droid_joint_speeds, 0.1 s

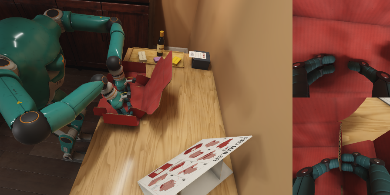R joints 101 69 -80 121 -128 72 -6, 559 -170 824, 54 0 -84, 1 -100 0, 0, tips 0 -9 129, 12 7 129, -12 6 131. L joints 109 34 -82 96 -107 77 -1, 514 -34 786, 23 -5 -97, 1 -100 5, 25, tips 0 22 129, 12 -20 131, -12 -21 130. Torso joints 383. Base. Camera 660 -677 1499, -4 68 -73, 100 8 3

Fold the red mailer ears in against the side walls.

[0.00, 0.00, 0.00, 0.03, -0.01, 0.02, 0.02, 1.00, 0.000, 0.000, 0.000, 0.000, 0.000, 0.000, 0.000, 0.000, 0.000, 0.29, 0.27, 0.24, 0.47, 0.31, 0.34, 0.16, 0.75, 0.000, 0.000, 0.000, 0.000, 0.000, 0.000, 0.000, 0.000, 0.000, 0.001, 0.000, 0.000, 0.00]
